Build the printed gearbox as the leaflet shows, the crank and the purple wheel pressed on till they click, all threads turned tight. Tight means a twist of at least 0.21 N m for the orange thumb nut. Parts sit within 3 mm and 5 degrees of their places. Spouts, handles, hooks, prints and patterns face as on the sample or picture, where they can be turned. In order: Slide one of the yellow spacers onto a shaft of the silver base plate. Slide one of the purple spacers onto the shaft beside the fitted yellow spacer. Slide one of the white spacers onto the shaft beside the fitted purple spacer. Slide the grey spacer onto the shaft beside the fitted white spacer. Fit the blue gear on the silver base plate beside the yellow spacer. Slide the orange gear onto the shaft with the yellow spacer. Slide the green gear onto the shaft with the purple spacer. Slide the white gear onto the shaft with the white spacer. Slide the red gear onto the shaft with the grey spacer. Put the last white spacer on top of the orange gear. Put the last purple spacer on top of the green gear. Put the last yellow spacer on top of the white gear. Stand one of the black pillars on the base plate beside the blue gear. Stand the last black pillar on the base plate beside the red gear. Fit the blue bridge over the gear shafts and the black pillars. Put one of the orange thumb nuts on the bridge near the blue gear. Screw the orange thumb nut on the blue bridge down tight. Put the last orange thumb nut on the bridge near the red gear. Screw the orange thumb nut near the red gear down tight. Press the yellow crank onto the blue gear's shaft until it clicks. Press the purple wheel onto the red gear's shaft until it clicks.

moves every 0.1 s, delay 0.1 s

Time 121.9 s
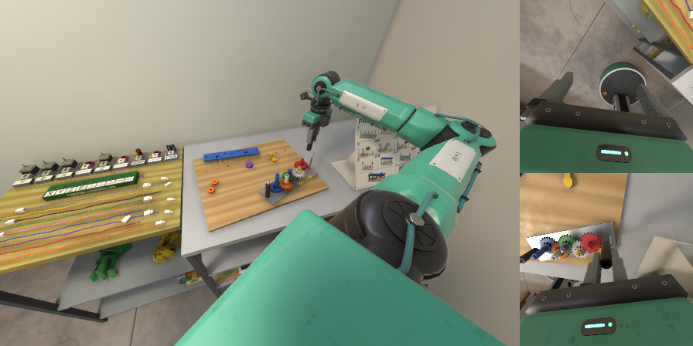C544 R554602402500600501578500563018e620562337 L361582260501600500569500572110e357539167 E454544

R503505498e500501499
hold
R500499499500500500500
hold
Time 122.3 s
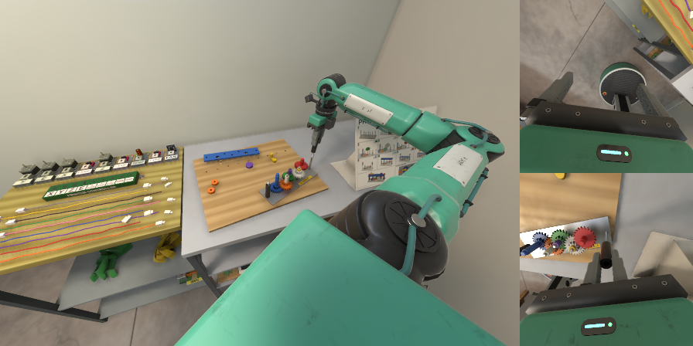C544 R557604401500600500578500563018e622564334 L361582260501600500569500572110e357539167 E454544

hold
R500503498
R501508498
R501509498
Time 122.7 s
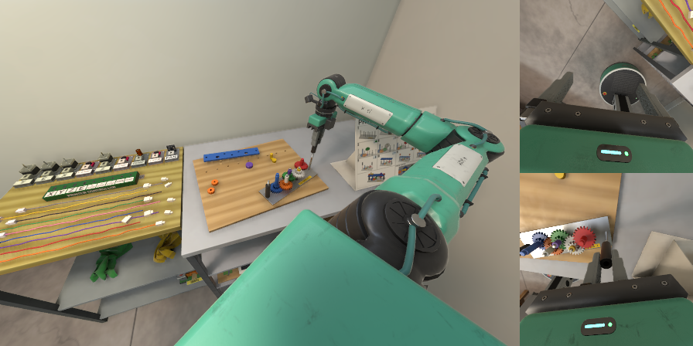C544 R557605401500600500578500563018e622564334 L361582260501600500569500572110e357539167 E454544

R501510498
R500516499
R500523499
R500528499
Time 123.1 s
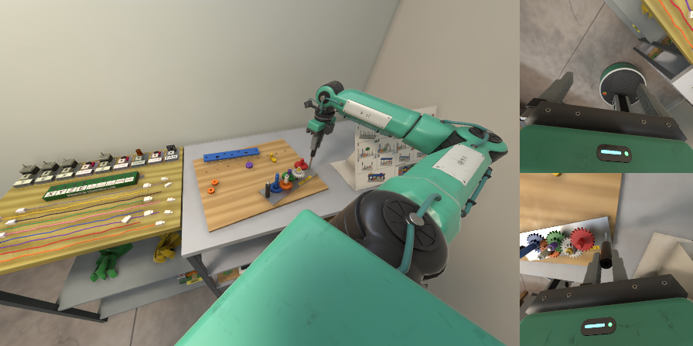C544 R558610400501600500578500563018e622563334 L361582260501600500569500572110e357539167 E454544

R500530499500500500500
R500529499e498500503
R500525499e498503502
R500519499
